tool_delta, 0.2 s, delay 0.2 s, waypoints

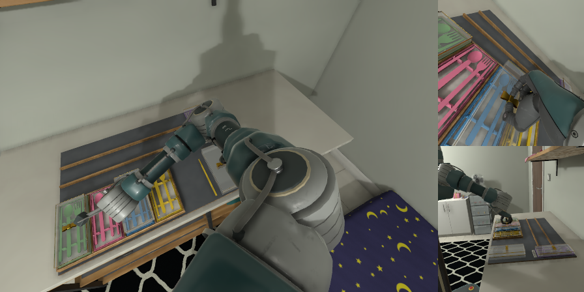R -313 643 223, 1 100 1, -50 0 87, 5, tips 18 32 107, 18 58 108, 6 44 64, -10 42 57, -22 41 52. Base. Head -56 55. Camera 714, 0 82 57, 100 0 0

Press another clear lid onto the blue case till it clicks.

R507501502500500500495t500502498i501495497m500500501r500499500l500500500 B500500500 E501500
